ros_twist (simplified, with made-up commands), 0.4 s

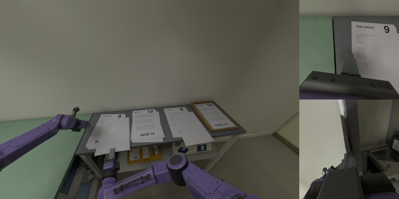R 475 170 886, 99 7 -12, -12 -1 -99, 2. L 669 358 931, 55 -16 -82, -27 -96 0, 0. Base. Camera 137 -12 1510, 80 -12 -59, -15 -99 0

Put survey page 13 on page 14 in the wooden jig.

right_twist: {linear: {x: 0.066, y: -0.018, z: 0.221}, angular: {x: -0.01, y: -0.02, z: -0.08}}
right_gripper: {position: 0.000}
left_twist: {linear: {x: 0.000, y: 0.000, z: 0.000}, angular: {x: 0.00, y: 0.00, z: 0.00}}
left_gripper: {position: 0.000}
cmd_vel: {linear: {x: 0.000, y: 0.000}, angular: {z: 0.000}}
